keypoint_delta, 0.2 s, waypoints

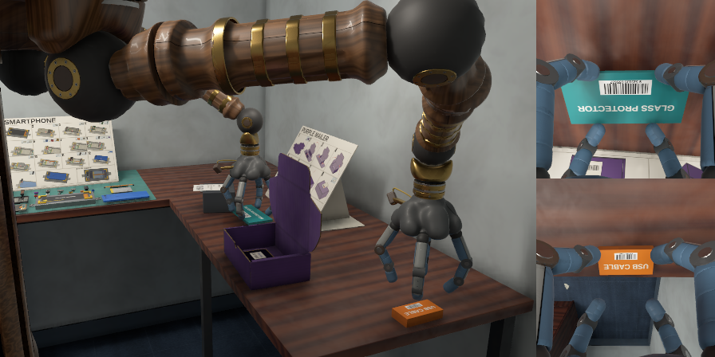R 316 451 917, 0 100 0, 93 0 -37, 90, tips 0 -54 179, 54 0 179, 0 55 179, -55 0 179. L -53 491 1490, 0 100 0, -94 0 33, 101, tips 0 61 178, 59 4 178, -4 -60 178, -59 -4 178. Base. Camera 538, 0 25 97, 100 -1 0

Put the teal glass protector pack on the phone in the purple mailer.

R500500500496500502504500498t500500499i500500500m500500500r500500500 L483488484514500497485500505t500495499i491496498m504509498r508504498 B500500500
